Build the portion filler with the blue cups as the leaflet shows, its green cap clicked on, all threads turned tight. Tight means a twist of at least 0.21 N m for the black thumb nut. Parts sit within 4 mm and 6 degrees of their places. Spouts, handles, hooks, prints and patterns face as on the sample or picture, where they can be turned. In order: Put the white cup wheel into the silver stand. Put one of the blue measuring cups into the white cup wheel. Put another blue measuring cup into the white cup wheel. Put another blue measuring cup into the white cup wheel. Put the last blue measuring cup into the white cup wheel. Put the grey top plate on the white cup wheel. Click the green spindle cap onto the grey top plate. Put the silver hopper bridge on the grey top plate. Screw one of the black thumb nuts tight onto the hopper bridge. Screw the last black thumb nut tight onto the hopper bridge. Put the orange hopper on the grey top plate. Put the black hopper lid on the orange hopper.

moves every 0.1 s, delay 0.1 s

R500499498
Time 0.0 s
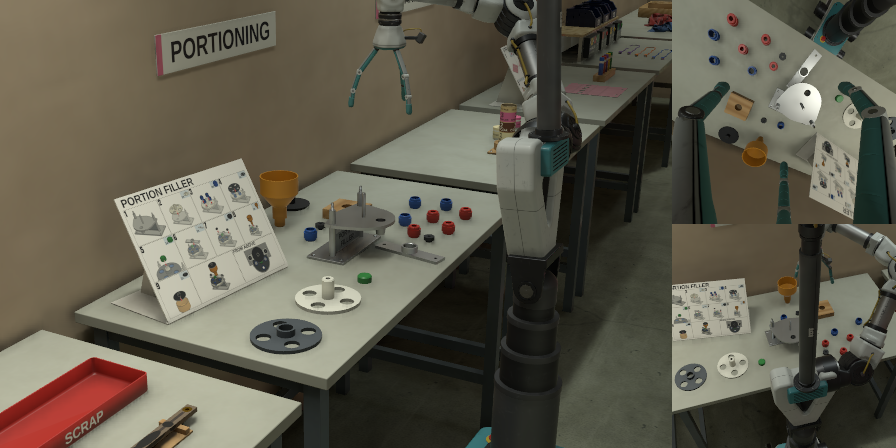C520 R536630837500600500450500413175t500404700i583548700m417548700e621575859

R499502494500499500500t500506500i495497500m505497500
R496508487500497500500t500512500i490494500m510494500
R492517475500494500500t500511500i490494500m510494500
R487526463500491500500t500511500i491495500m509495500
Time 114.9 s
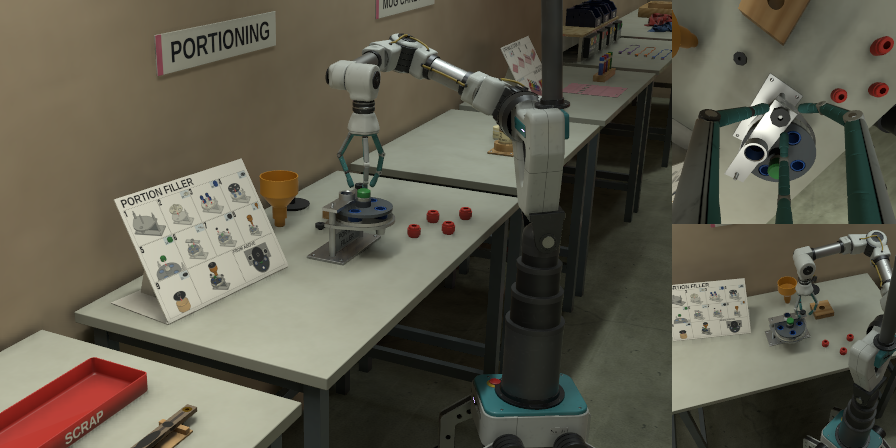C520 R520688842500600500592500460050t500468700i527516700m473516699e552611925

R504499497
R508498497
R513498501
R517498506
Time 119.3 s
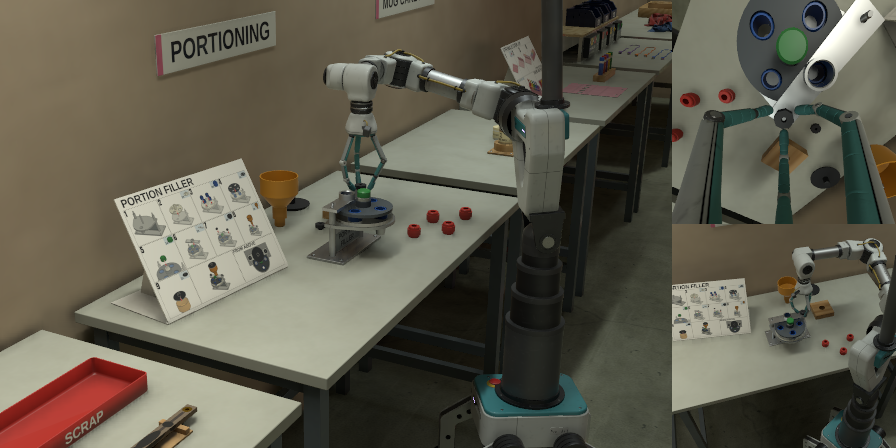C520 R519688843500600500403500526039t500474700i522513699m477513699e549623926

R501499499500427500500
R501499499500427500500e500506502
R501499499500431500500
R501499499500450500500
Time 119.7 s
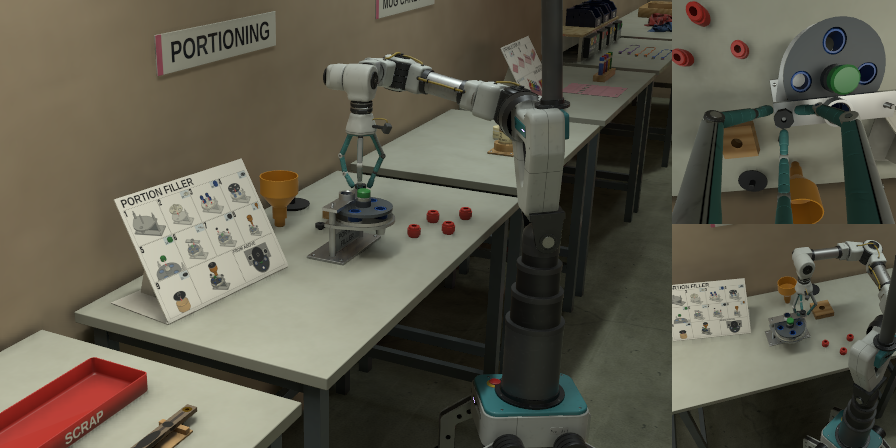C520 R519688843500600500415500448039t500474700i522513699m477513699e548626926

R501499499500471500500
R501499499
hold
hold
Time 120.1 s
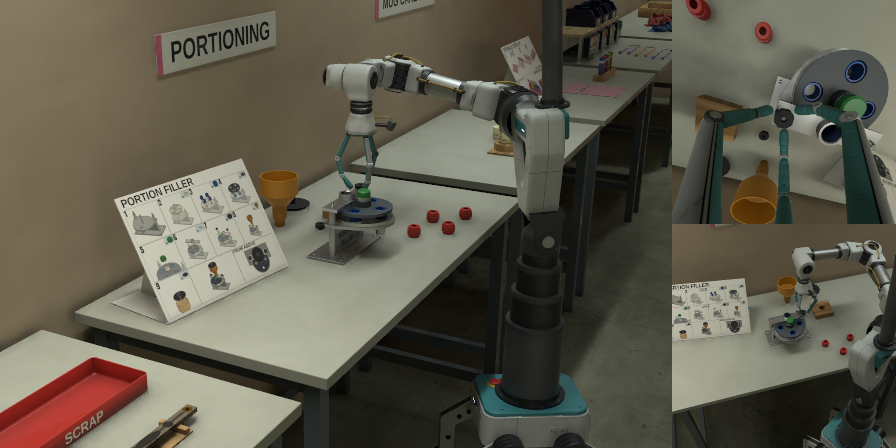C520 R519688843500600500437500422039t500474700i522513699m477513699e548626926

hold
Rt500505500i496498500m504498500
hold
Rt500506500i496498500m504498500
Rt500501499i496498500m504498500
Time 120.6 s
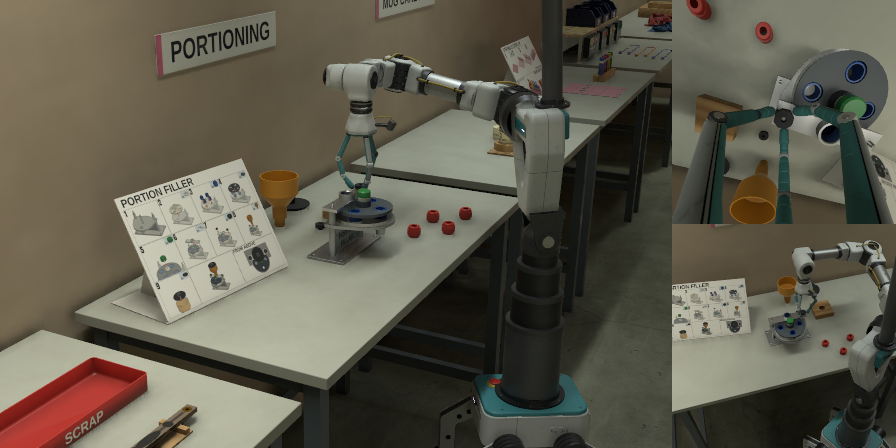C520 R519688843500600500438500422031t500478700i519511699m481511699e548626926

Rt500500499i496498500m504498500
Rt500501500i500500501m500499500
Rt500515496i485491494m515491494
Rt500528490i469482485m531482486
Rt500536484i458476476m542476477
hold
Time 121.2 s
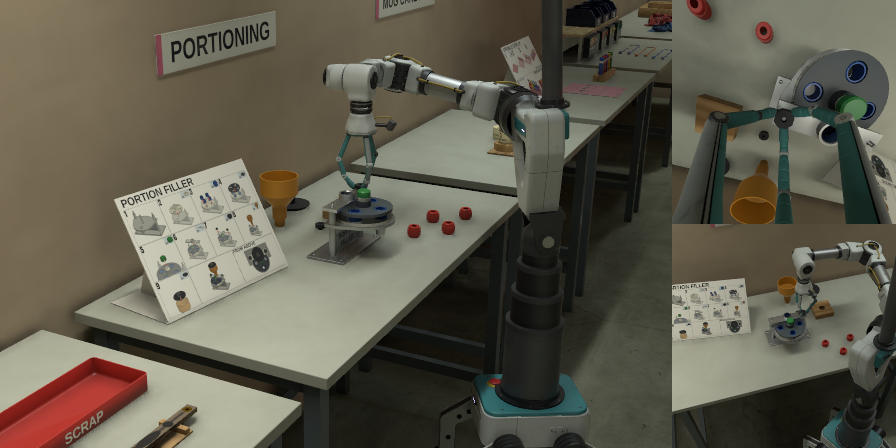C520 R519688843500600500437500422024t500481699i516509699m484509699e548626926

R501498498500507500500t500534486i458475477
R501498498500519500500t500533486m541478478
R501498498501531500500i459474476
R501498498501538501500
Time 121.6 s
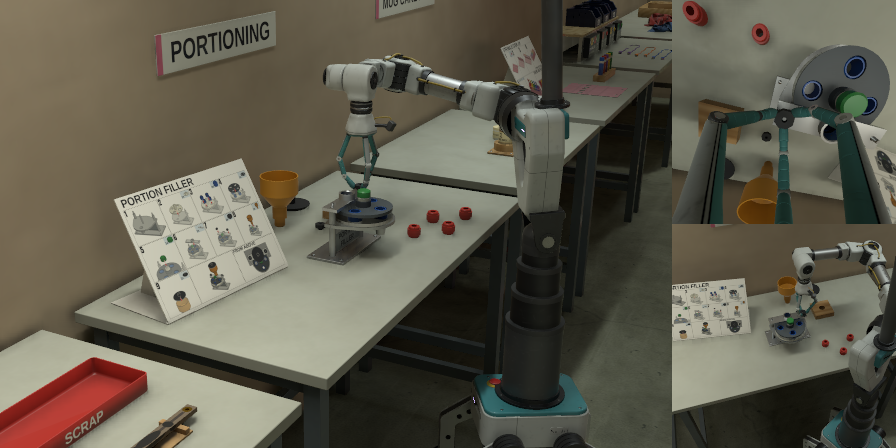C520 R519688843500600500430500429023t500482698i516510699m484509698e548626926

R501498498501540501500
R501498498500541501500e502497502
R501498498500541500500
R501498498500541500500
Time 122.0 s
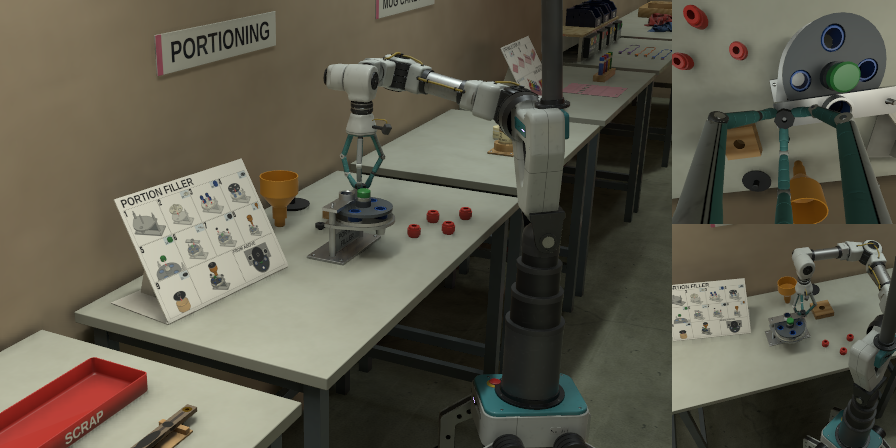C520 R519688843500600500406500466023t500482698i516509699m484509698e548626926

R501498498500541500500e502494501
R501498498500541500500
R501498498500541500500t500533487i458475476m542479478
R501498498500541500500
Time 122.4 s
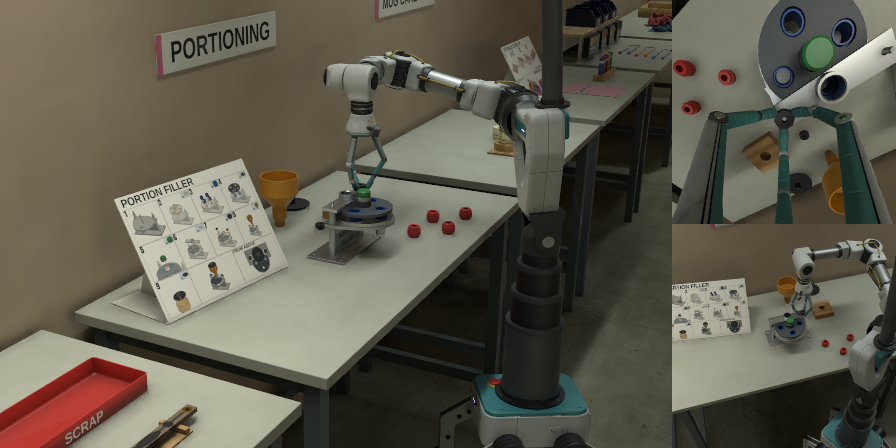C520 R519688843500600500401500511024t500482698i516509699m484509698e548624926

R500498498500541500500
R500498498500541501500
R500498498500541501500
R500498499500541501500e503495503
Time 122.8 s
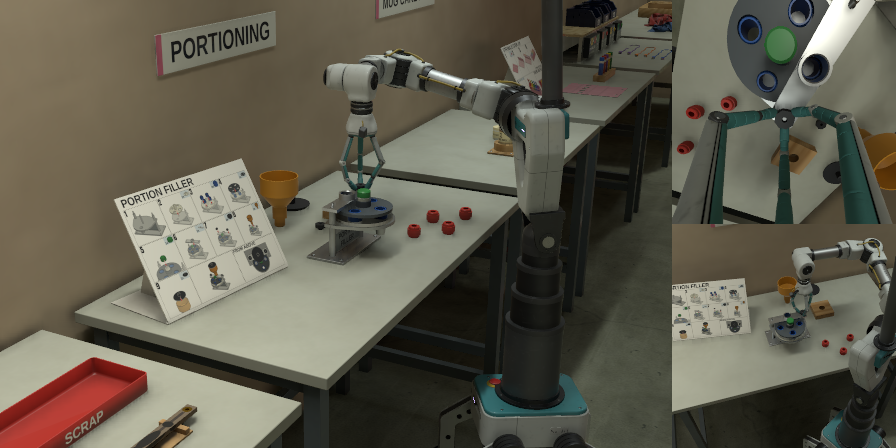C520 R519688843500600501418500558024t500482698i517509699m485510698e549623925

R500498499500541500500
R500498498499541500500t500532487i456477476m539476478
R499498498500537500500
R500498499500528500500i454481476m537472478
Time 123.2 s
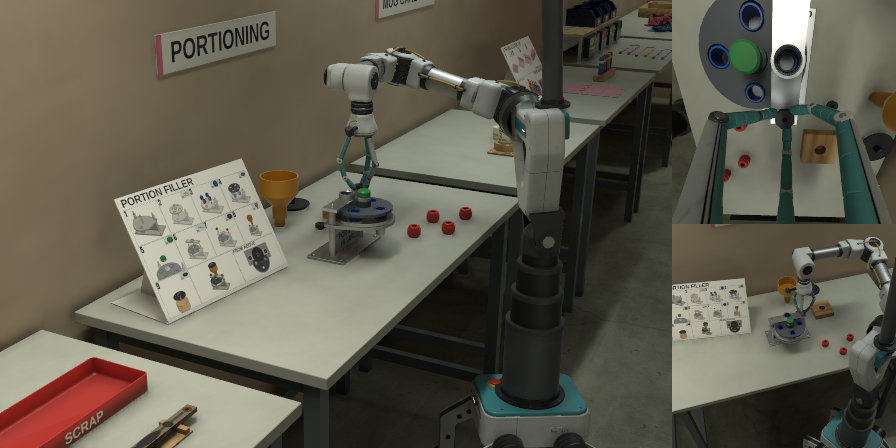C520 R519688843500600500447500585023t500483698i518505698m488514698e549621926

R500498499500520500500i453485476m535469478
R501498499500516500500i452487476m533467478
R501498500500514501500i452489476m532464478
R501498500500514501500i451491477m531463478
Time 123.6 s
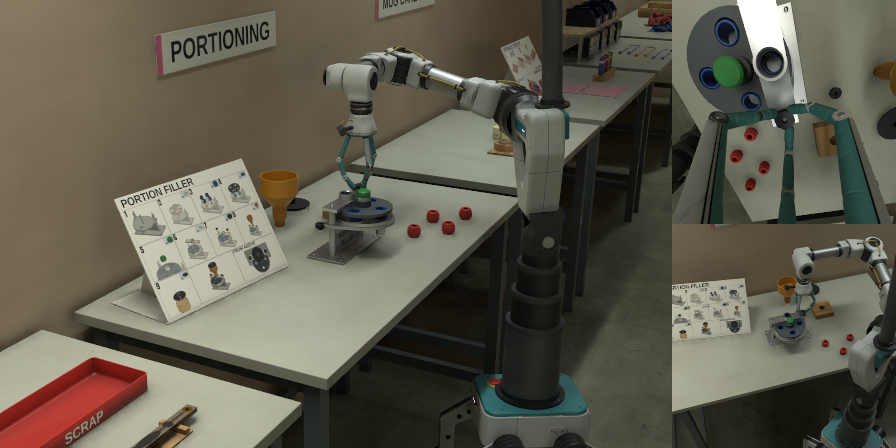C520 R519688843500600500469500595023t500484698i518502698m490516698e549621925

R501498500500518501500t501531488i451492477m531462478e503497503
R501498500500527500500t501531488i450493477m530461478
R501498499500530500500t501531488i450494477m530460478
R501498499500527500500i449495476m529459477
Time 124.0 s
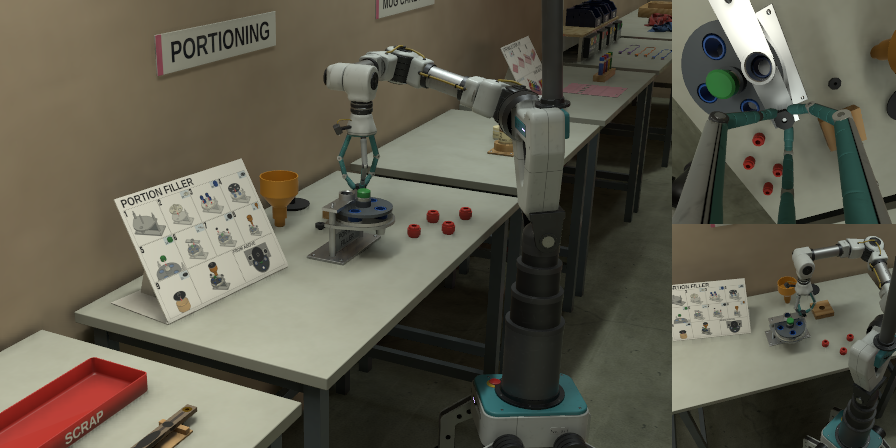C520 R519688843500600500495500600023t500483698i517502698m489515698e550620926

R501498499500520500500t501531488i449496476m529458477
R502498500500516500500t501531488i449497476m528456477
R501499499500498500500
hold
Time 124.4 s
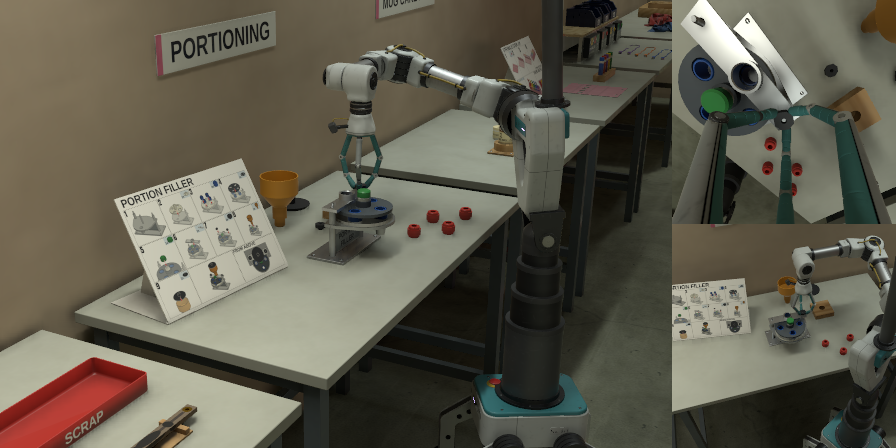C520 R518688843500600500513500599023t500483698i514506698m484512699e550619926

R504499498t501531488i453493477m536462476
Rt501530488i456490478m540467476
Rt501529488i459488478m543472476
Rt501524492i468486485m536478483
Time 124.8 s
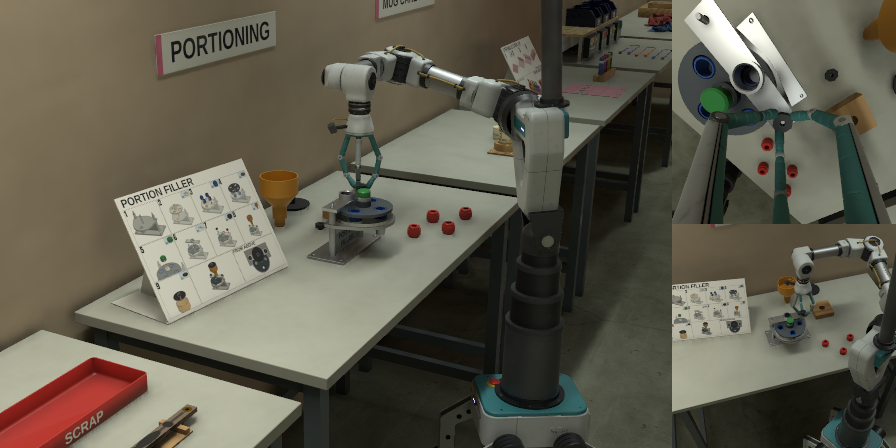C520 R518688843500600500505500600023t500484698i510511697m477505699e550620926

R507498499501497500500t500509497i486496495m514491495
R507497499501494500500t500499500i500501500m499499500
R507497499501493500500t500499500i500501500m498500500
Rt500499500i500502499m498500500
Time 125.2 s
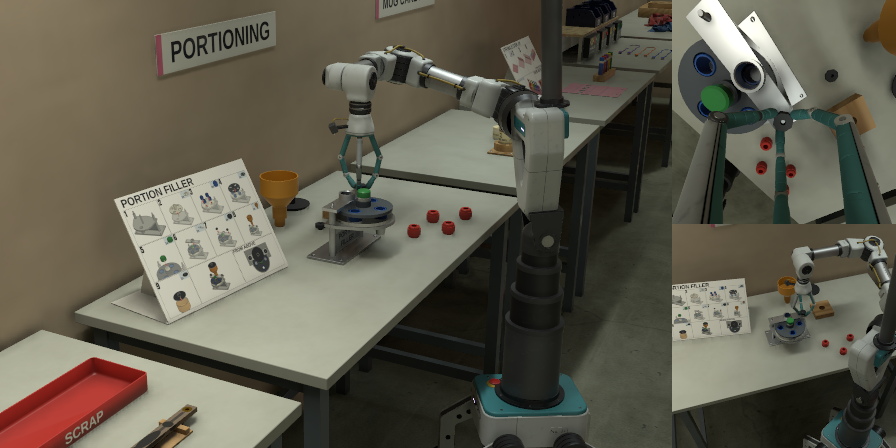C520 R518688843499600500502500600027t500481698i513511698m477506699e550620926

Rt500499500i499501499m497501500
Rt500497500i501502499m497503500
Rt500495500i504502500m500504500
Rt500495501i506502501m503505501
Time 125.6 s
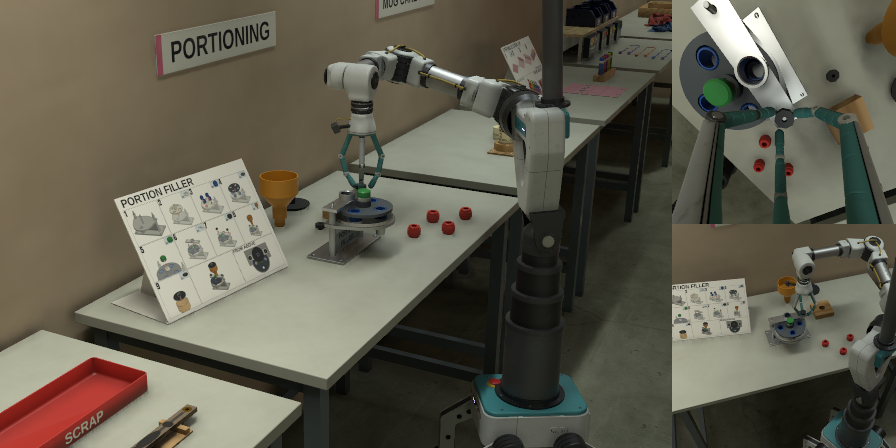C520 R519688843500600500499500600035t500478698i517513698m473507699e550620926

Ri505500501m503504500
R501498498t500496501i505501501m500504500
R501490498500499500500t500495500i505501500m497504500
R501480499500498500500
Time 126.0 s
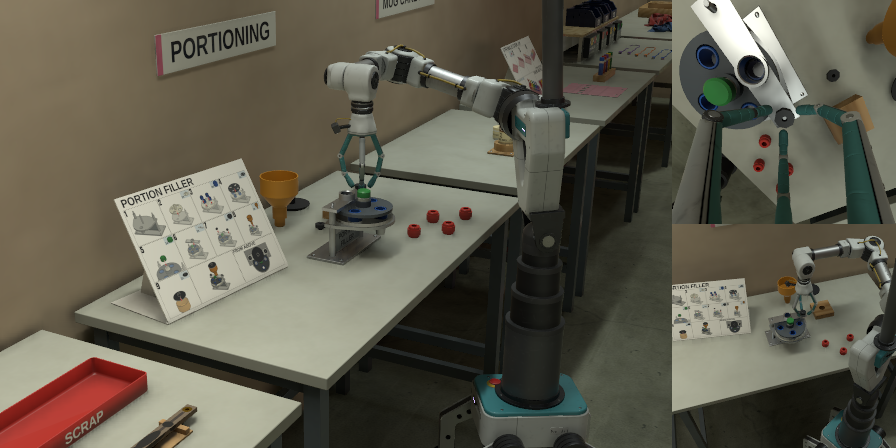C520 R519687843500600501499499600045t500471699i525515700m475514699e550619925

R498466501500492500500
R494458504500486500500
R484467511500480500500
R474486519500477500500e504499505
